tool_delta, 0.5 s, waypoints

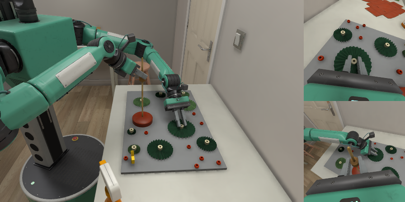R -33 337 714, 62 64 46, 59 0 -81, 24. L 147 553 665, 22 65 -73, -96 0 -29, 18. Base. Camera 591, 1 55 84, 100 -2 0

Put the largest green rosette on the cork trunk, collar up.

R410500575500500500495 L501500500500500501499 B500500500
